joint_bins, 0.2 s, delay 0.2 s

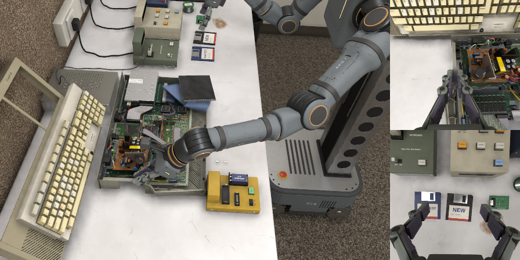R joints 24 1 106 1 -110 0, 569 -215 91, 35 0 -94, 0 -100 0, 106. L joints 45 35 46 43 -57 -29, 715 536 67, 68 0 -73, 0 -100 0, 8. Torso joints 597. Camera 567 1093 926, 0 -65 -76, -100 -4 4

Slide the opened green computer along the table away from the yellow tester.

128 128 128 128 128 128 255 128 128 128 128 128 128 0 128
